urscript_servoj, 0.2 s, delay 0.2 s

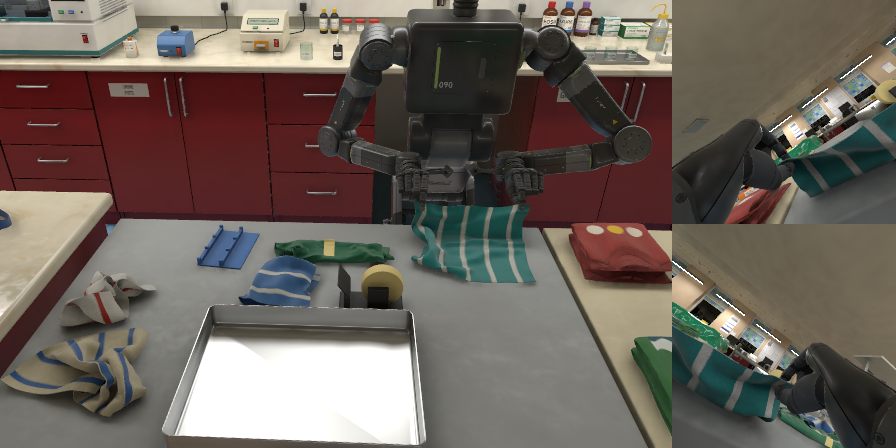R joints -16 22 -36 125 92 41 -91, 388 -117 867, 87 0 -49, 49 0 87, 0, tips 16 42 123, 17 55 125, 6 45 63, -10 43 56, -22 42 51. L joints 36 43 -97 126 -69 -92 99, 384 119 872, 87 0 -49, -49 0 -87, 0, tips 17 -40 124, 17 -54 124, 7 -45 63, -10 -43 56, -22 -42 51. Torso joints 277. Base. Camera 1579 -262 1520, -86 -4 -51, -5 100 0
servoj([-0.2737, 0.3827, -0.6330, 2.1750, 1.6011, 0.7226, -1.5962]) # right
rq_move(255) # right
set_thumb([0.016, 0.042, 0.123]) # right
set_index([0.017, 0.055, 0.125]) # right
set_middle([0.006, 0.045, 0.063]) # right
set_ring([-0.010, 0.043, 0.056]) # right
set_little([-0.022, 0.042, 0.051]) # right
servoj([0.6294, 0.7462, -1.6975, 2.1975, -1.2031, -1.6106, 1.7218]) # left
rq_move(255) # left
set_thumb([0.017, -0.040, 0.124]) # left
set_index([0.017, -0.054, 0.124]) # left
set_middle([0.007, -0.045, 0.063]) # left
set_ring([-0.010, -0.043, 0.056]) # left
set_little([-0.022, -0.042, 0.051]) # left
set_torso([0.277])
set_base([0.000, 0.000, 0.0000])

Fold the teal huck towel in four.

servoj([-0.1634, 0.3446, -0.5922, 2.2271, 1.8808, 0.7079, -1.8638]) # right
set_thumb([0.016, 0.051, 0.119]) # right
set_index([0.018, 0.045, 0.121]) # right
set_little([-0.021, 0.041, 0.051]) # right
servoj([0.7297, 0.7612, -1.6301, 2.2552, -1.0540, -1.5664, 1.6599]) # left
set_thumb([0.017, -0.051, 0.120]) # left
set_index([0.018, -0.044, 0.121]) # left
set_ring([-0.010, -0.042, 0.056]) # left
set_little([-0.021, -0.042, 0.051]) # left
set_base([0.000, 0.000, -0.0001])
